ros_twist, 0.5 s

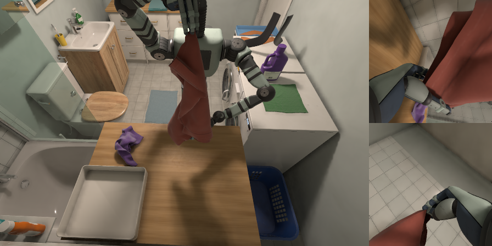R 532 -32 1602, 72 29 -63, 57 25 78, 0, tips 6 39 102, 17 38 104, 2 48 108, -11 38 103. L 468 -33 1059, 10 -90 42, -82 16 54, 81, tips 13 11 103, 18 -87 105, 3 -89 106, -11 -90 102. Base. Camera 983 -41 1821, -58 -2 -81, -4 100 0

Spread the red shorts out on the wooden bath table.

right_twist: {linear: {x: 0.000, y: 0.000, z: 0.000}, angular: {x: 0.00, y: 0.00, z: 0.00}}
right_gripper: {position: 0.000}
right_thumb: {thumb_x: 0.000, thumb_y: 0.000, thumb_z: 0.000}
right_index: {index_x: 0.000, index_y: 0.000, index_z: 0.000}
right_middle: {middle_x: 0.000, middle_y: 0.000, middle_z: 0.000}
right_ring: {ring_x: 0.000, ring_y: 0.000, ring_z: 0.000}
left_twist: {linear: {x: 0.000, y: 0.000, z: 0.000}, angular: {x: 0.00, y: 0.00, z: 0.00}}
left_gripper: {position: 0.081}
left_thumb: {thumb_x: 0.000, thumb_y: 0.000, thumb_z: 0.000}
left_index: {index_x: 0.000, index_y: 0.000, index_z: 0.000}
left_middle: {middle_x: 0.000, middle_y: 0.000, middle_z: 0.000}
left_ring: {ring_x: 0.000, ring_y: 0.000, ring_z: 0.000}
cmd_vel: {linear: {x: 0.000, y: 0.000}, angular: {z: 0.000}}
